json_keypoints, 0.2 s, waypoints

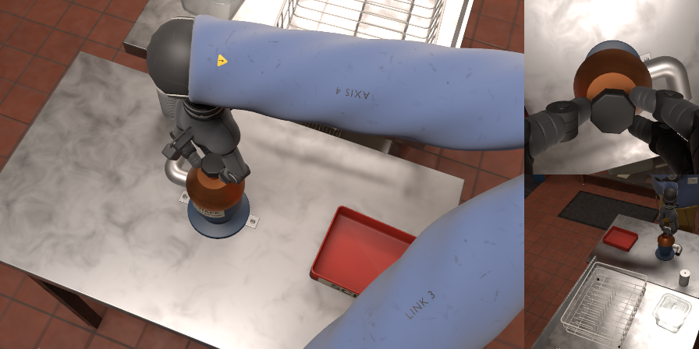R 527 -364 1065, -1 -1 -100, 88 48 -1, 32, tips 0 -29 176, 15 26 178, -15 26 178. Camera 87 -288 1918, 42 -16 -90, -31 -95 2
{"arm": {"points": [527.8, -362.9, 1185.0, 504.2, -376.3, 1065.2, 550.0, -351.0, 1064.8], "thumb": [0.0, -28.8, 176.3], "index": [15.2, 25.7, 177.8], "middle": [-15.2, 26.4, 177.8]}}

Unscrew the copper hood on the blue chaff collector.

{"arm": {"points": [528.6, -363.6, 1185.6, 516.4, -378.1, 1065.6, 539.0, -348.9, 1065.5], "thumb": [0.0, 0.2, 164.3], "index": [15.2, 4.7, 169.9], "middle": [-15.2, 4.5, 169.8]}}
